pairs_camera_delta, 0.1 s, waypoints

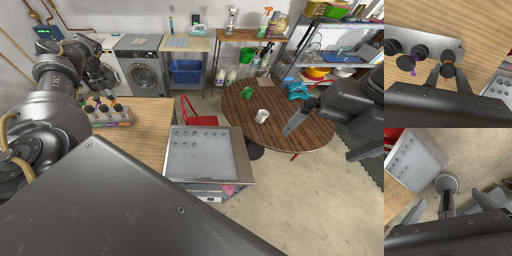R 266 30 269, 0 60 80, 87 40 -30, 110. L -495 -190 784, 1 61 79, 100 -3 1, 36. Base. Head 30 53. Camera 1591, 0 -60 -80

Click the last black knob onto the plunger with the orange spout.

R: position x=+0 y=+0 z=+0 | L: position x=+2 y=+4 z=+2 rotation rx=-0.5 ry=+1.6 rz=+1.8 grip=-10 | base forward=+1 left=+0 turn_left=+0.0 | head pan=+0.3 tilt=+0.0
